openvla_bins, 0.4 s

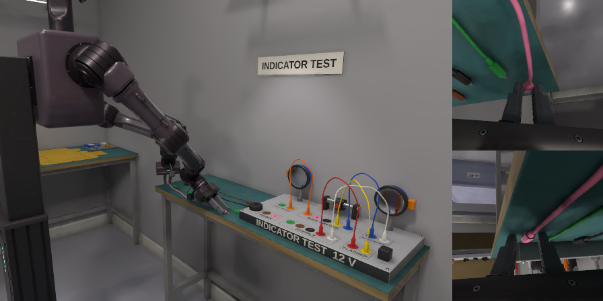R -11 240 1288, 70 68 -23, 46 -18 87, 27. L -293 152 1572, -16 72 67, -96 5 -27, 12. Base. Camera 1316, 1 -98 -21

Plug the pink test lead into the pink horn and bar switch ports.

128 131 129 128 128 128 62 128 128 128 128 128 128 1 128 128 128
